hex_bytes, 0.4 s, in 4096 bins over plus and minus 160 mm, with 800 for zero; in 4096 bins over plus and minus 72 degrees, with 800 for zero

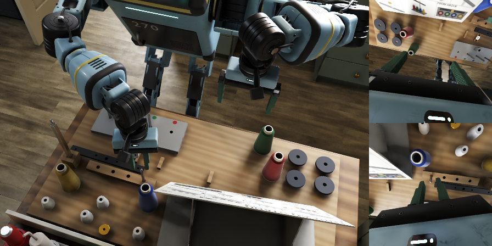R -121 834 456, 1 98 -17, -100 1 -4, 28. L 149 662 535, -2 100 0, -96 -2 28, 110. Base. Camera 966, 0 81 58, 100 0 0

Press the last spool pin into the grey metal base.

7F17FE858800800800BF7800800800800800800000800800800
